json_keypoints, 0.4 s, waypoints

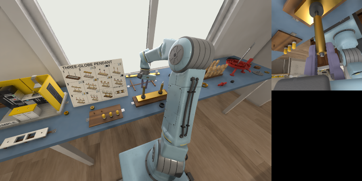R 460 -42 1010, -36 22 -91, -50 -86 0, 16. Base. Camera 18 158 1429, 69 -23 -69, -32 -95 0
{"arm": {"points": [503.4, -68.3, 1118.8, 468.8, -26.8, 1010.1, 450.5, -58.1, 1010.0]}, "base": [0.0, 0.0, 0.000]}

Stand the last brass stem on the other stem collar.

{"arm": {"points": [503.3, -68.1, 1098.0, 464.8, -33.7, 989.2, 454.7, -51.0, 989.1]}}
